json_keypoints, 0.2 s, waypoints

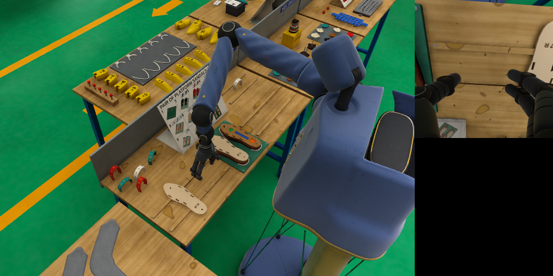R 543 -3 85, 1 -1 -100, 17 98 0, 85, tips 0 -55 177, 15 53 178, -15 53 178. Base. Camera 52 930 1484, 30 -59 -74, -89 -46 0
{"arm": {"points": [541.4, -2.7, 204.9, 534.1, -55.1, 85.1, 552.2, 48.3, 84.7], "thumb": [0.0, -54.7, 176.6], "index": [15.2, 53.1, 177.8], "middle": [-15.2, 52.6, 178.4]}, "base": [0.0, 0.0, 0.000]}

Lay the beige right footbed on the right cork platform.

{"arm": {"points": [550.1, 47.7, 203.5, 541.4, -4.1, 83.5, 560.2, 99.6, 83.6], "thumb": [0.0, -54.1, 176.6], "index": [15.2, 52.7, 177.8], "middle": [-15.2, 53.0, 178.4]}, "base": [0.1, -0.1, 0.000]}
